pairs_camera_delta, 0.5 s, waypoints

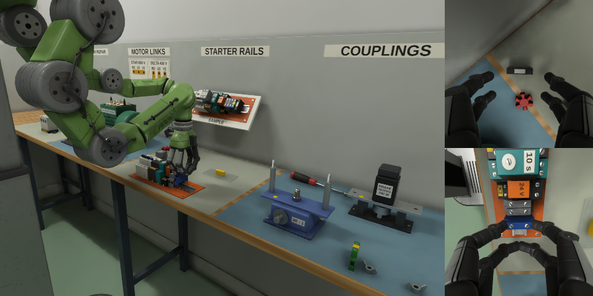R -129 80 966, -2 95 30, 62 -23 75, 33, tips 19 -23 146, 18 25 146, -18 5 140, -18 -5 140. L -228 -59 1417, 15 93 34, 23 30 -93, 81, tips 19 48 147, 18 -48 147, -18 -48 147, -18 48 147. Base. Camera 439, 1 -95 -30

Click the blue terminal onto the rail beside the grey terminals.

R: position x=-6 y=+10 z=+7 rotation rx=-0.2 ry=-0.1 rz=-0.4 grip=-15 thumb thumb_x=+0 thumb_y=+37 thumb_z=-20 index index_x=+0 index_y=-51 index_z=-32 middle middle_x=+0 middle_y=-28 middle_z=-19 ring ring_x=+0 ring_y=+28 ring_z=-19 | L: position x=+0 y=+0 z=+0 rotation rx=-0.1 ry=-0.5 rz=+0.0 grip=-1 thumb thumb_x=+0 thumb_y=+0 thumb_z=+0 index index_x=+0 index_y=+0 index_z=+0 middle middle_x=+0 middle_y=+1 middle_z=+0 ring ring_x=+0 ring_y=+0 ring_z=+0 | base forward=+0 left=+0 turn_left=+0.0
